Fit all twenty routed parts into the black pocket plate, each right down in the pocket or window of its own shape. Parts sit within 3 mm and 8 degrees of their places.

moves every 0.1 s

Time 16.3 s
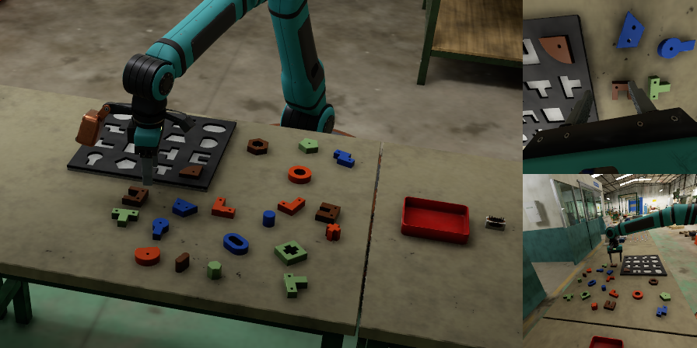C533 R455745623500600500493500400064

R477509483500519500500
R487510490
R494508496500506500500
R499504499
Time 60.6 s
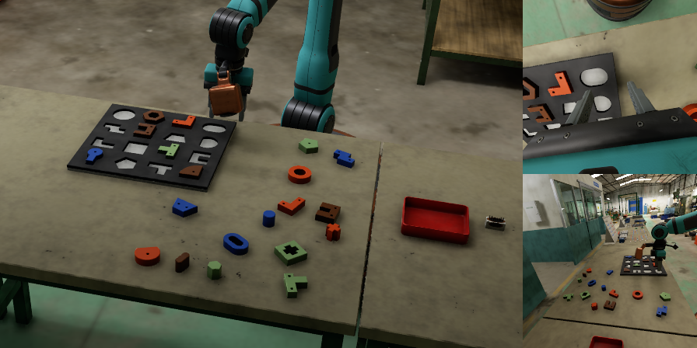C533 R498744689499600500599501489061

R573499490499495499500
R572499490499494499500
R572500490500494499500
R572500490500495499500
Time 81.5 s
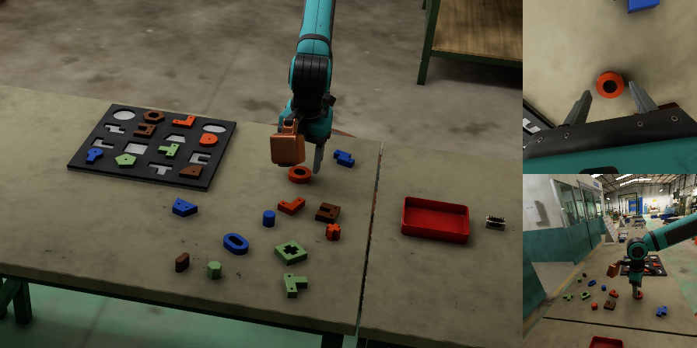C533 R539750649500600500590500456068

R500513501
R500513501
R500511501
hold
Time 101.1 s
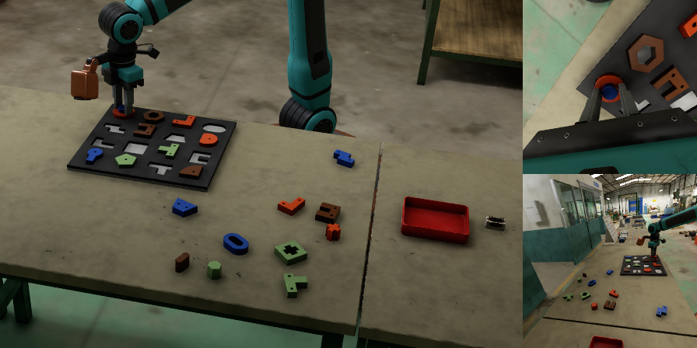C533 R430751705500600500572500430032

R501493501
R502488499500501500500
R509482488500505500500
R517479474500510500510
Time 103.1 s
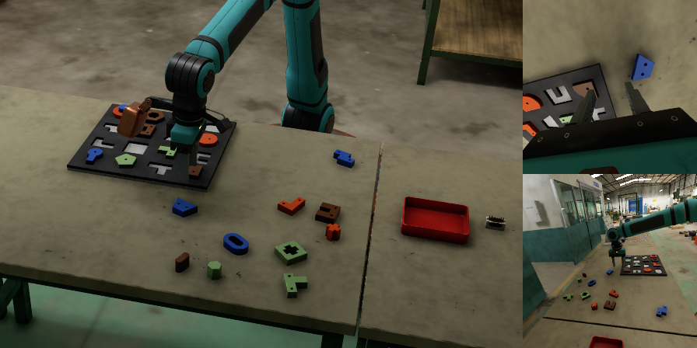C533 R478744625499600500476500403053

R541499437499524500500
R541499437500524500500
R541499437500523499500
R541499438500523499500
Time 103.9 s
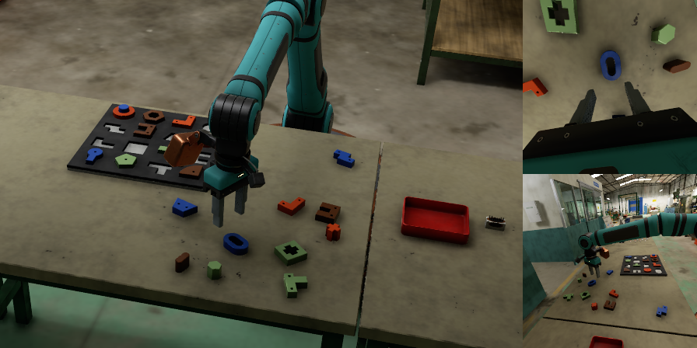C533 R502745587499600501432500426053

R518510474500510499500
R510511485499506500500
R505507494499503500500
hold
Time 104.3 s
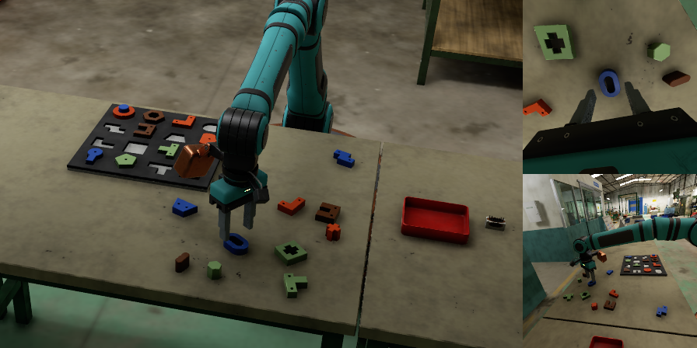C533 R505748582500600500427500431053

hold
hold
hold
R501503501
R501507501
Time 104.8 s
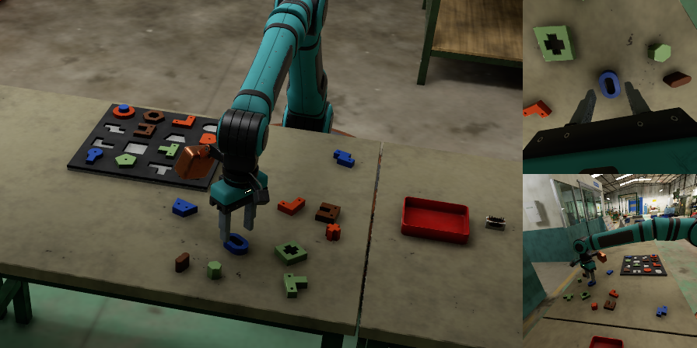C533 R505749581500600500427500431053

R501511501
R501513501
R501512501
R501511501
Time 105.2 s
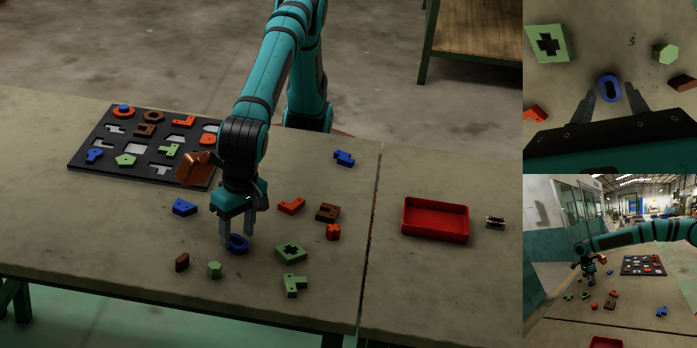C533 R505753581500600500427500431053

R501507501
R501504501
hold
hold
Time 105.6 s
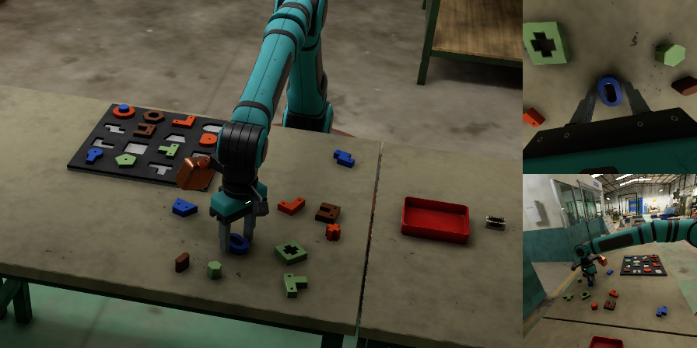C533 R505755581500600500427500431053

R500499501500500500460
R500498501500500500460
R500498501500500500462
hold
R501497501
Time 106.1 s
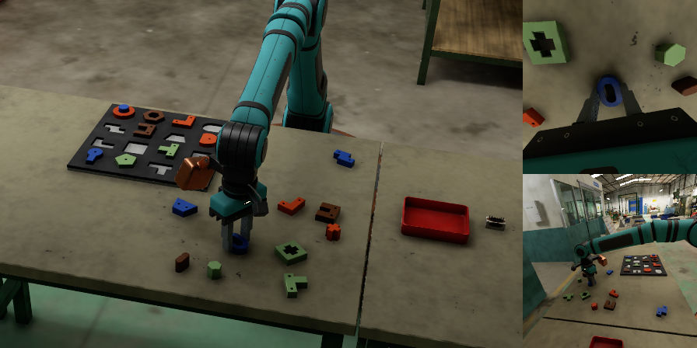C533 R505756581500600500427500431037

R501492501
R501485503
R499475511500498500500
R497468523500496500500
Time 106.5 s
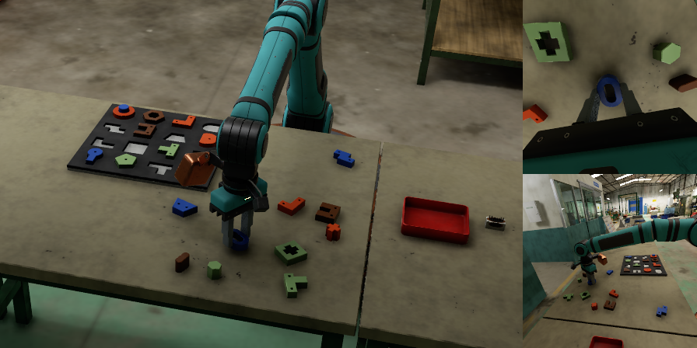C533 R505752582500600500428500431037

R494468541500493500500
R491472556500491500500
R489480567500490500500
R488487571500489500500
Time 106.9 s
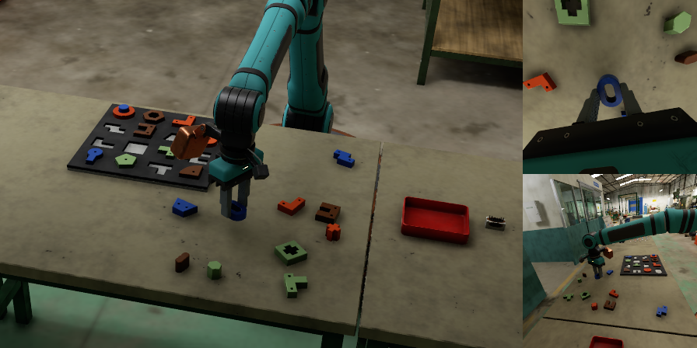C533 R503743597500600500434500425037

R489493573500489500500
R488496574501488501500
R488498574501488501500
R489498574501488501500
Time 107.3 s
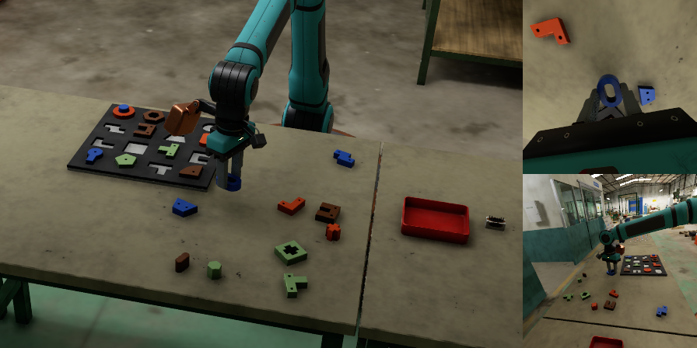C533 R499742620500600500444500417037

R488498574500489500500
R489498574500489500500
R488499575500488500500
R489499574501488500500
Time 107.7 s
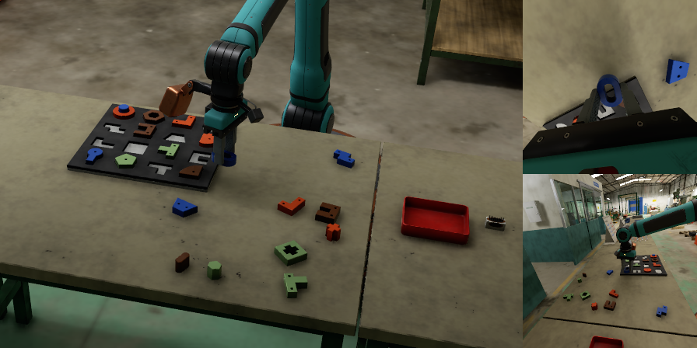C533 R495742644500600500455500411037

R488499574501488501500
R489498574501489501500
R489499574500488501500
R489500574500488500500
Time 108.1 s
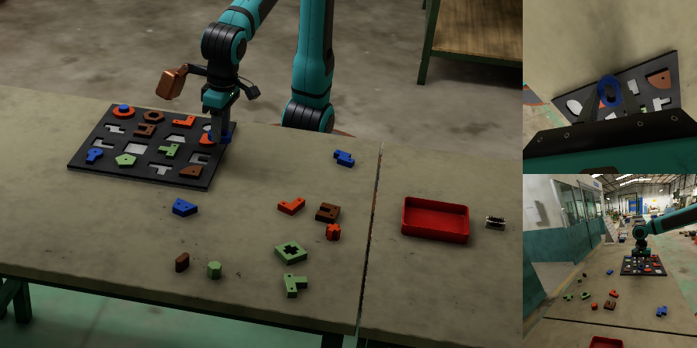C533 R492742667500600500467500405037

R489504570500489500500
R490507565501490500500
R491512554501492501500
R494516542501493501500
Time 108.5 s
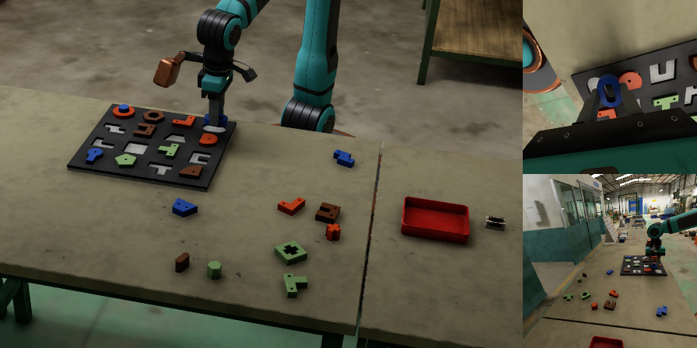C533 R489744688500600500479500402037

R496517526
R498515514500498500500
R500510506
hold
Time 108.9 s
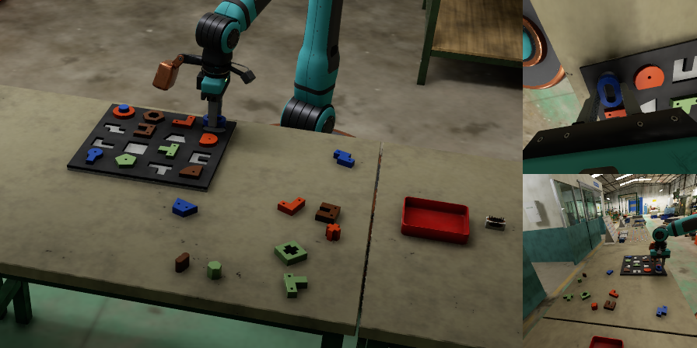C533 R487750695500600500482500402037

hold
hold
hold
R501500501
R501502500
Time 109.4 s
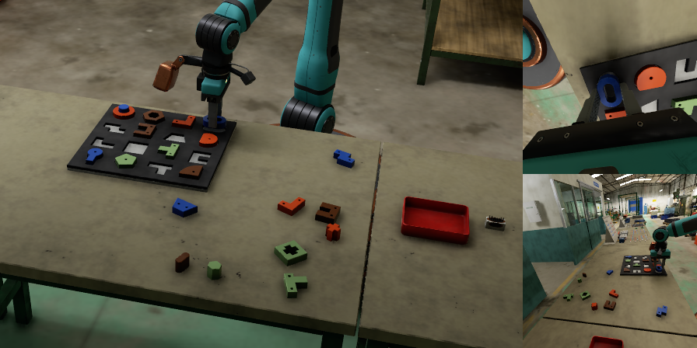C533 R488750695500600500482500402037

R502505500
R501506500
R501506501
R501506501
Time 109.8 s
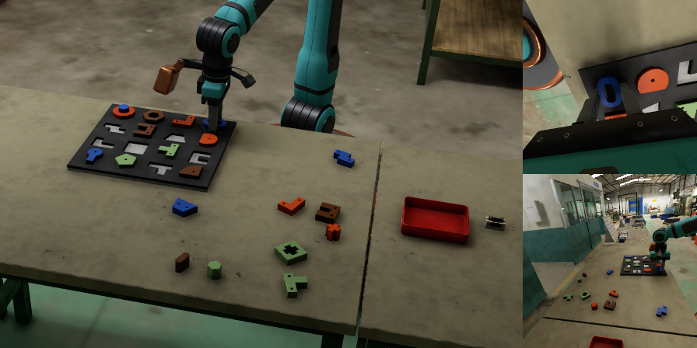C533 R488752695500600500482500402037

R501506501
hold
hold
hold
R501500501500500500510
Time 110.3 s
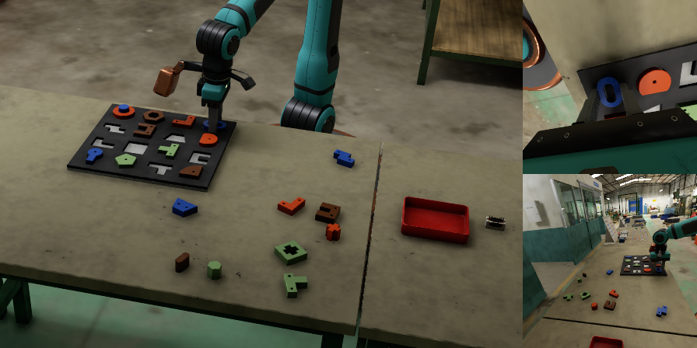C533 R488754695500600500482500402037

R501500501500500500506
hold
hold
R500498500
R500493500
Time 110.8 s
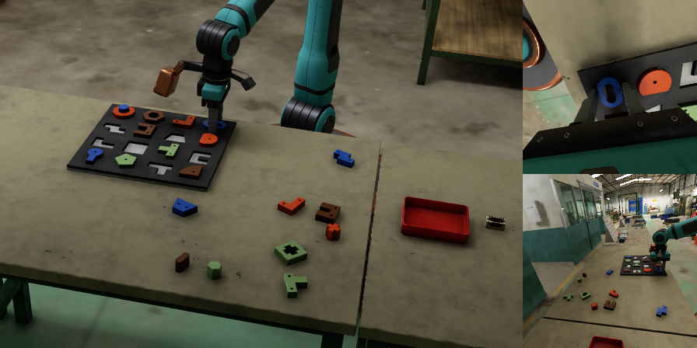C533 R488754695500600500482500402043

R503486500
R514478497500501500500
R528474493500503500504
R546476487500506500500
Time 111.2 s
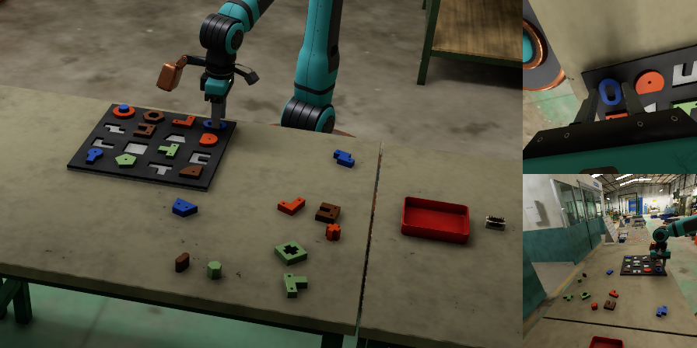C533 R491749694500600500481500402047

R559482483500507500503
R567488481500508500500
R570494480500508500500
R572497480500509500500
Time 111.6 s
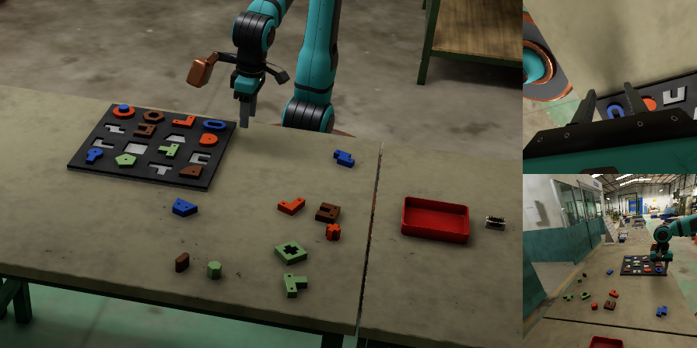C533 R510744687499600500473500404050

R572498479500509499500
R573499479499509499500
R573499479499509499500
R573499479499509499500
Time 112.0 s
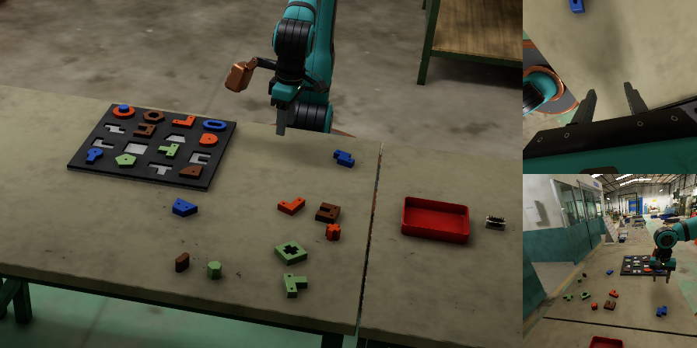C533 R533744680499600500463500407050

R572500480500508499500
R569502480500508499500
R564504482500507499500
R555506484500507499500
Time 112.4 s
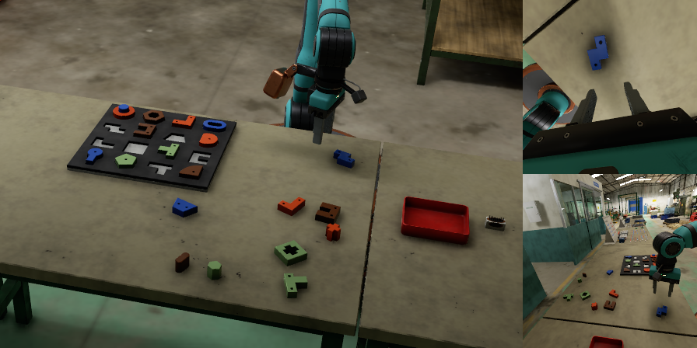C533 R555744673499600500455500411050

R544509488500505499500
R529511492
R516511496499502499500
R507508499
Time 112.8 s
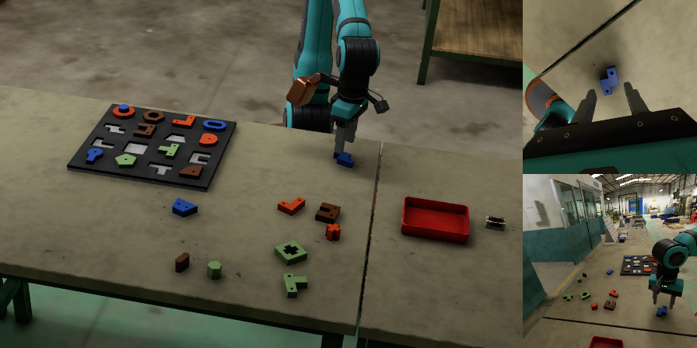C533 R566748670499600500451500413050

hold
R501501500500500499500
hold
hold
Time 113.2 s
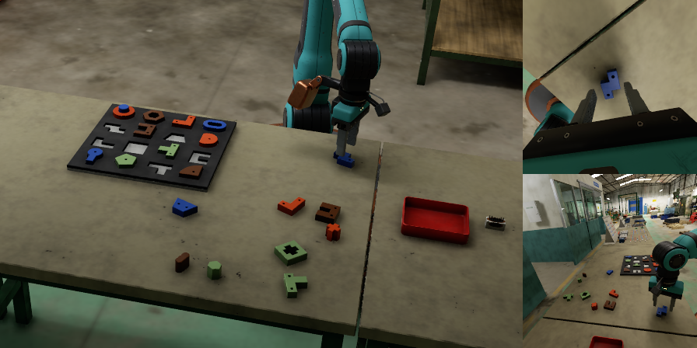C533 R567749670500600500450500413050

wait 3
R499499501
hold
hold
R499499501
hold
hold
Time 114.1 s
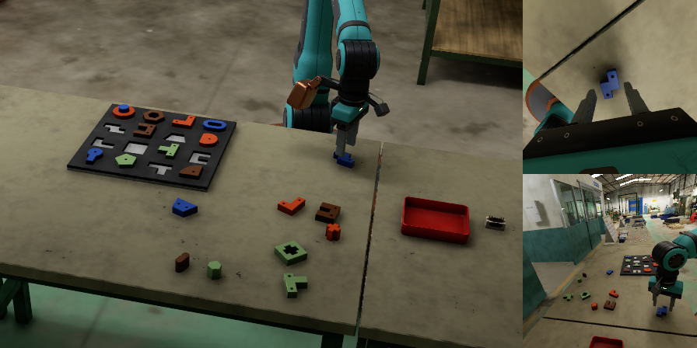C533 R567749670500600500450500413050

hold
R500503501
R500507502
R500511502
R500513502
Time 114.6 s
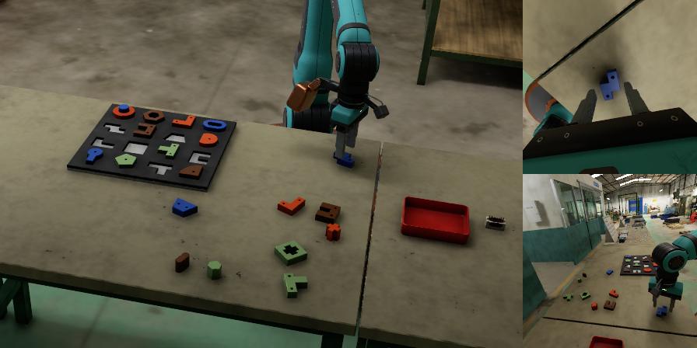C533 R567751670500600500450500413050

R500513501
R500511501
R500507501
R500504501
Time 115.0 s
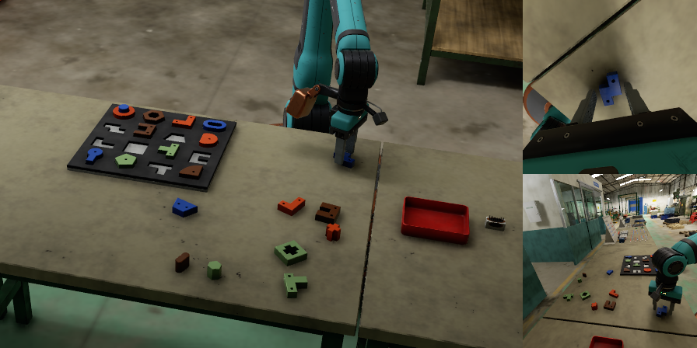C533 R567755670500600500450500413050

hold
hold
hold
R499499501500500500460
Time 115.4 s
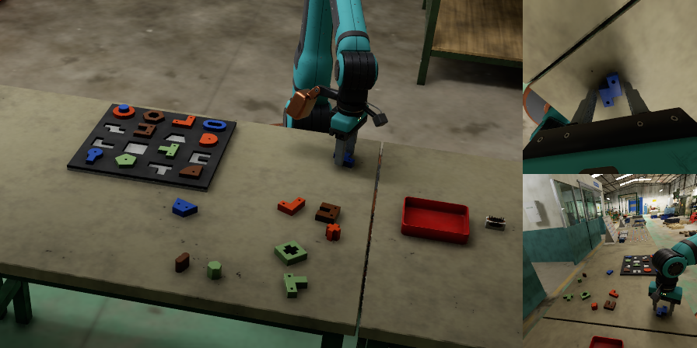C533 R567756670500600500450500413050

R499499501500500500460
R500499501500500500460
R500499501500500500490
R500495501500500500490
R500489501500500500490
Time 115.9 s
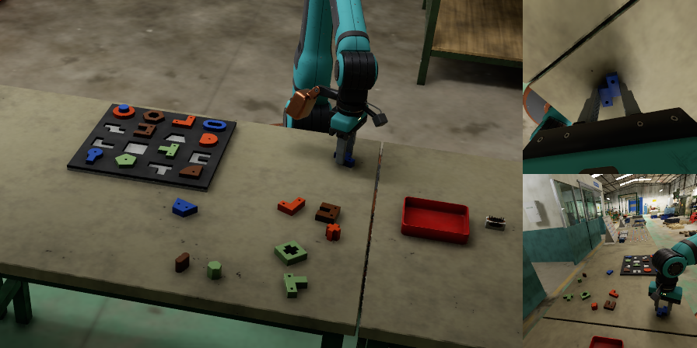C533 R567756670500600500450500413035

R494480501
R483470502500499500500
R467467505500498500500
R450470507500496500500
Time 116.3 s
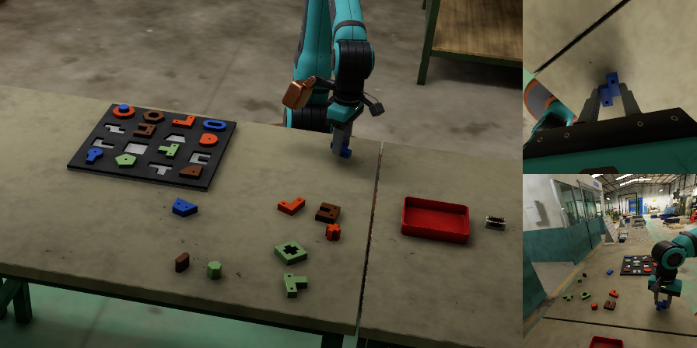C533 R562748670500600500451500413035

R437478508500495500500
R429486509500495501500
R426492509500495501500
R425496509500495501500
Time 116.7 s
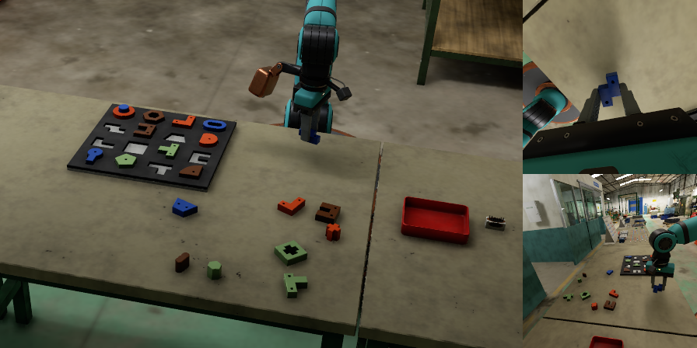C533 R542742673501600500456501410035

R425498510500495501500
R424499510500495501500
R424499510500495501500
R424499510500495502500
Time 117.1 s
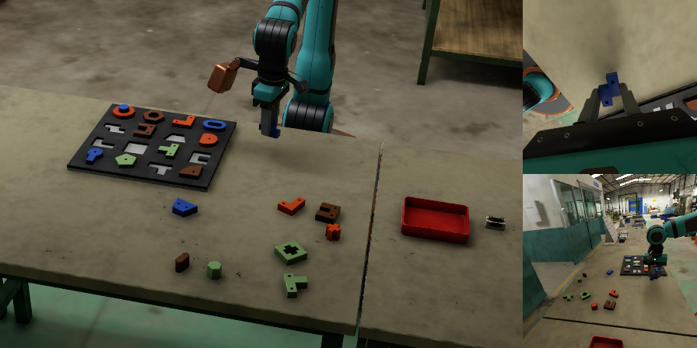C533 R518742676501600500461501408035

R424499510500495502500
R425500510500495501500
R425500509500495501500
R424500509500495501500
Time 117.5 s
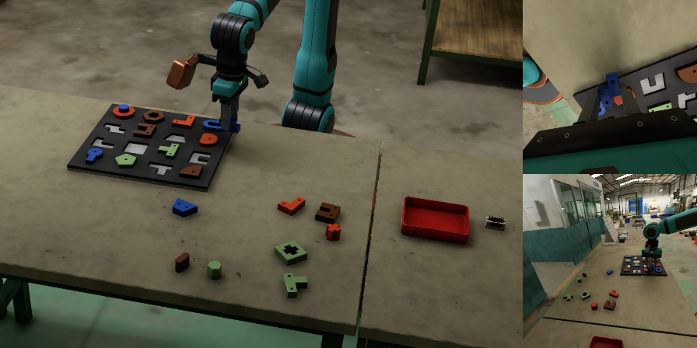C533 R494742679501600500467500406035

R424499510500495501500
R424500510500495501500
R425499510500495501500
R425500509500495501500
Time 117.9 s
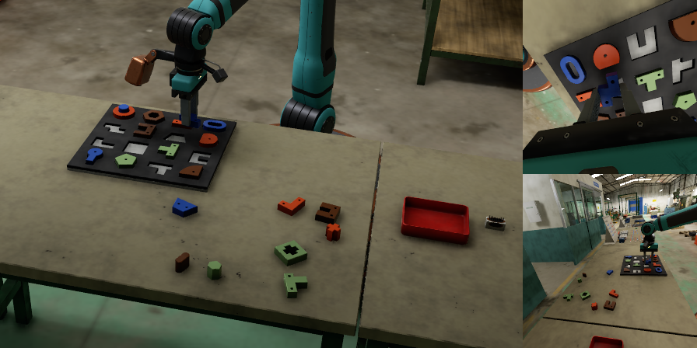C533 R470742682501600500472500404035

R425500509500495501500
R425500509500495501500
R427502509500495501500
R430505509500495501500
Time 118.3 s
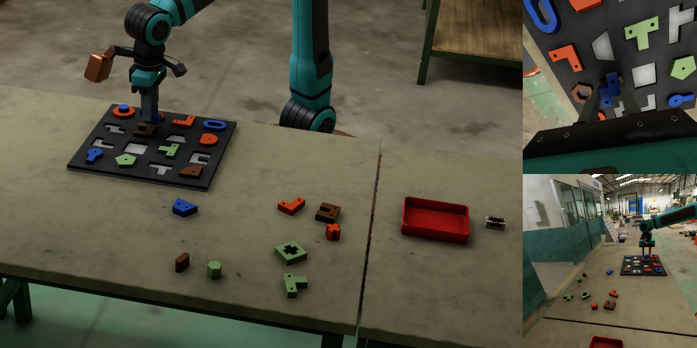C533 R446742685501600500477500403035

R438511508500495501500
R450516507
R465518505500497501500
R480517504
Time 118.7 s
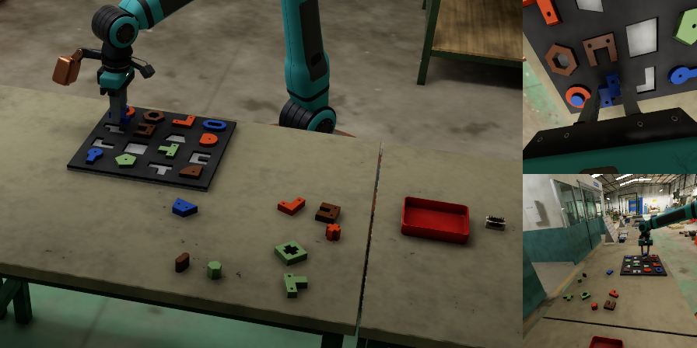C533 R429747687501600500482500402035

R492513502
R498508501
hold
hold
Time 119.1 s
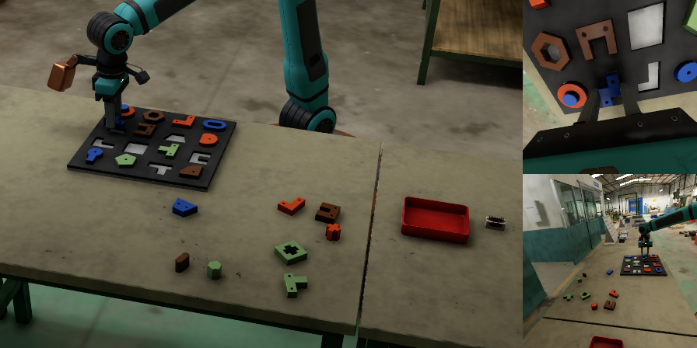C533 R426750687500600500483500402035

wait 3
R501498501
hold
hold
R502499501
R502500501
R502502500
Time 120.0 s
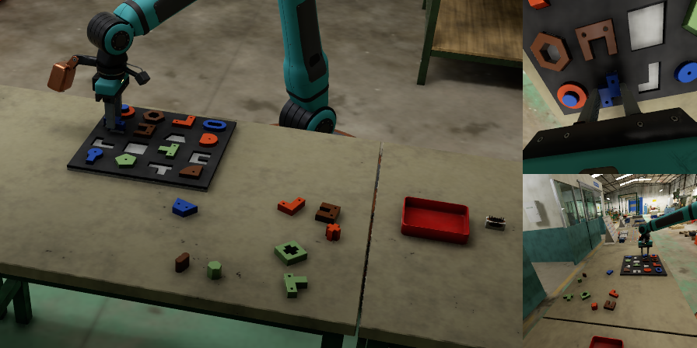C533 R427751687500600500483500402035

R501504500
R501505501
R501506501
R501505501
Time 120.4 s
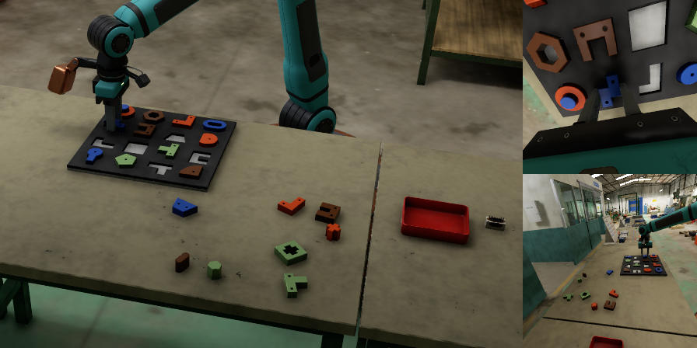C533 R427752687500600500483500402035

hold
hold
R502500501
hold
hold
R501498501500500500500
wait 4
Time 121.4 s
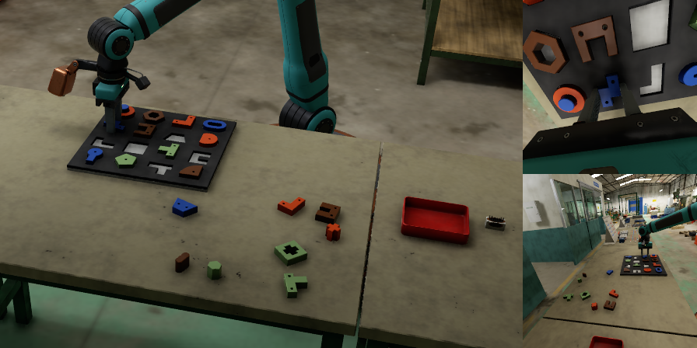C533 R426754687500600500483500401035

R501499501500500500510
R501499501500500500507
hold
hold
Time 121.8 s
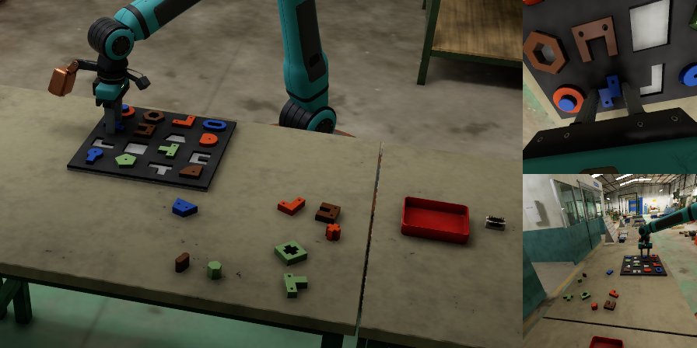C533 R427754687500600500483500401042

R501496501
R501490501
R507482497500501500500
R517476491500502500500
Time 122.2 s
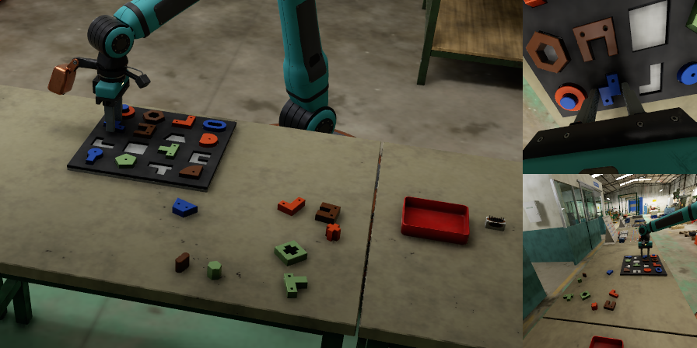C533 R427752687500600500483500402042

R531474482500503500512
R545478473500505500500
R555484467500506500520
R561491464500507500500
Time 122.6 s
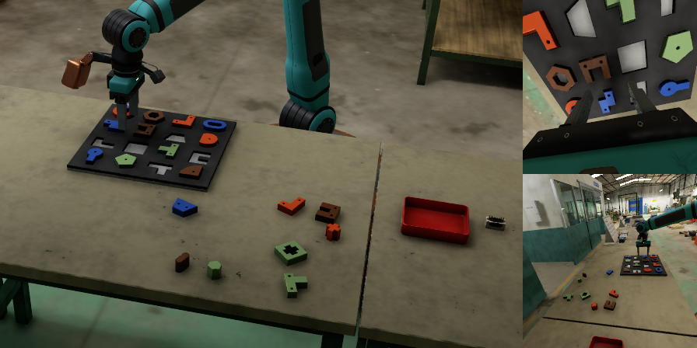C533 R439745680499600500478500402066

R563495463500507500500
R564497462500507500500
R564498462499507499500
R564499462499507499500
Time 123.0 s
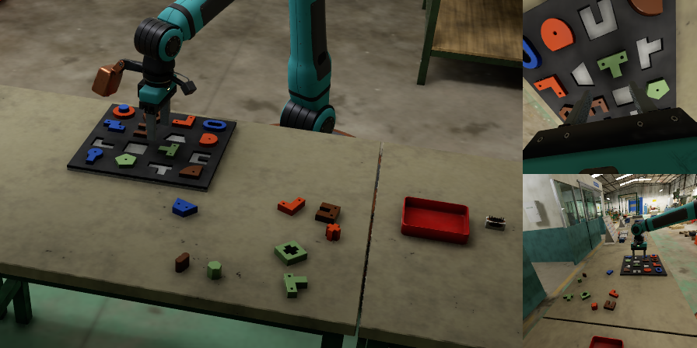C533 R458744667499600501470500404066

R564499462499507499500
R564499462500507499500
R564499461500507500500
R565499461500508500500
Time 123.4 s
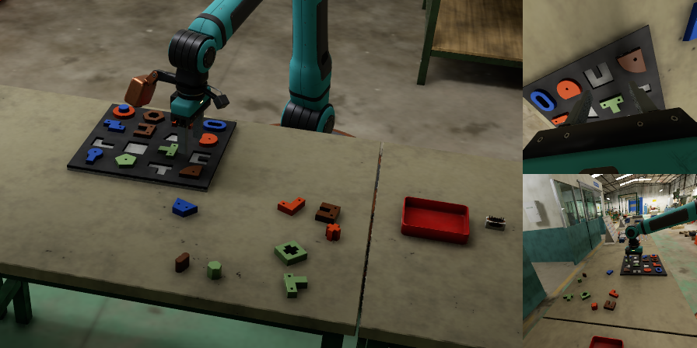C533 R478744654499600500463500407066

R565499461500508500500
R564499462499507499500
R564499462499507499500
R564499462499507499500
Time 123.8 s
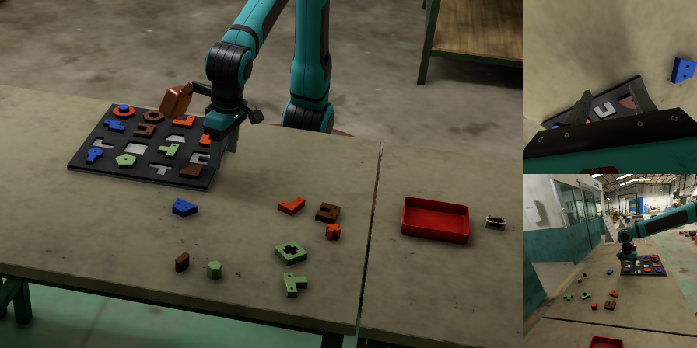C533 R498744642499600500455500411066

R565499461500507499500
R565499461500507499500
R563501462500507499500
R560502464499507499500
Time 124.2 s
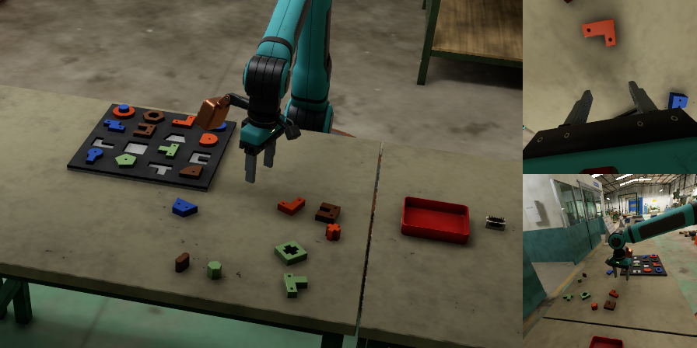C533 R518744629499600501448500414066

R554504467499506500500
R546507472499505500500
R535509479500504500500
R522511487
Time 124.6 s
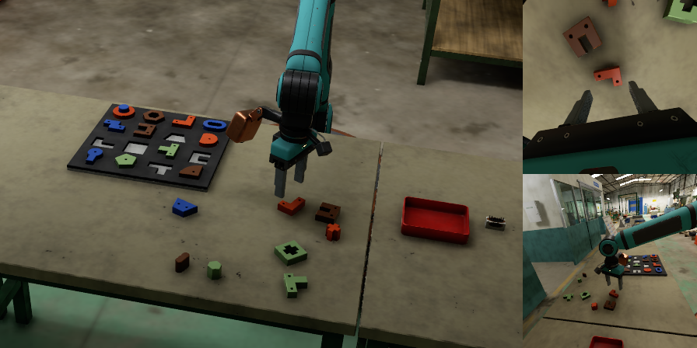C533 R533746619499600500443500418066

R512509493
R505506498
hold
hold
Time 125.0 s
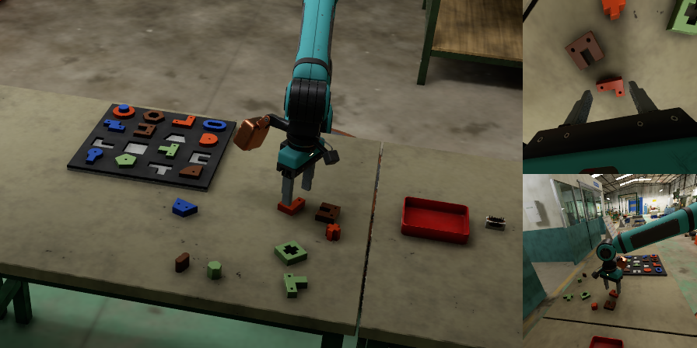C533 R536749617499600500442500418066

hold
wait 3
R499499501
hold
hold
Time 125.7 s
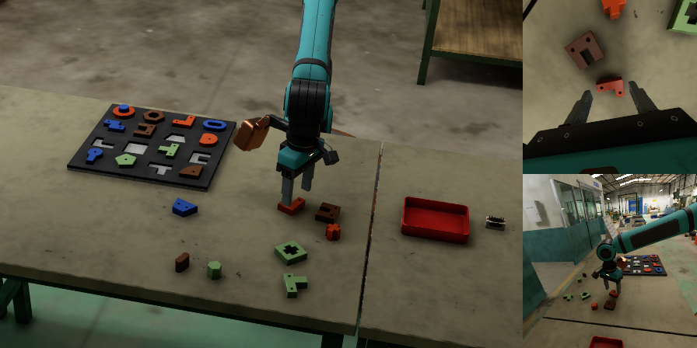C533 R536749617499600500442500418066

hold
R500503501
R500507502
R499511502
R499513502
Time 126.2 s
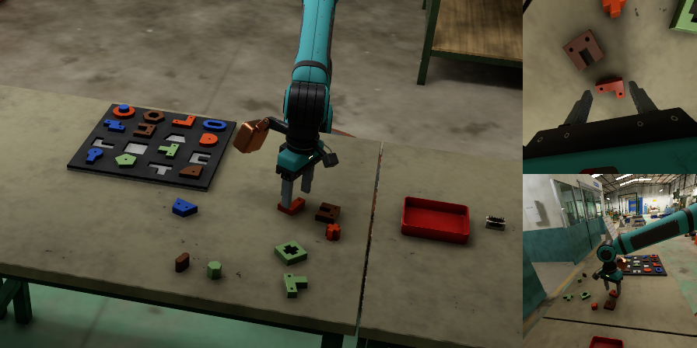C533 R536751618499600500442500418066

R500513502
R500511501
R500507501
hold
